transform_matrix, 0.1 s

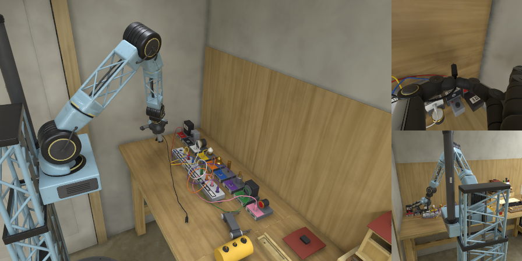R 592 391 149, 21 46 -86, 6 88 48, 0, tips 0 -14 158, 30 118 163, 0 6 161, -30 117 163. Base. Camera 112 -981 973, 42 77 -47, 89 -46 5
matrix: -0.976 0.063 0.208 0.592 0.155 0.875 0.458 0.391 -0.153 0.480 -0.864 0.149; gripper: 0.000; thumb: 0.000 -0.014 0.158; index: 0.030 0.118 0.163; middle: 0.000 0.006 0.161; ring: -0.030 0.117 0.163
base: 0.000 0.000 0.000

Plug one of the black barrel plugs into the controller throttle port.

matrix: -0.966 -0.091 0.241 0.603 0.023 0.902 0.431 0.384 -0.257 0.422 -0.869 0.152; gripper: 0.001; thumb: 0.000 -0.010 0.157; index: 0.030 0.120 0.161; middle: 0.000 0.000 0.158
